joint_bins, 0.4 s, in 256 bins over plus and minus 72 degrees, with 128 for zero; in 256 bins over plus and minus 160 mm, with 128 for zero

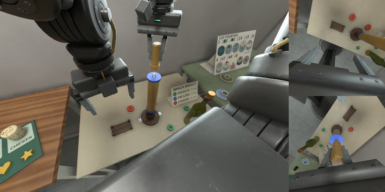R joints 157 32 -118 121 -73 54 -141, 375 -235 1124, 0 0 -100, 72 69 0, 28. L joints 134 -3 -84 112 -73 41 -146, 314 -44 1057, 0 0 -100, 0 -100 0, 110. Torso joints 606. Base. Camera 116 -38 1297, 55 -32 -77, -50 -86 0

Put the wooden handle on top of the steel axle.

127 129 129 130 129 127 129 0 128 128 128 128 128 128 128 255 128 128 128 128
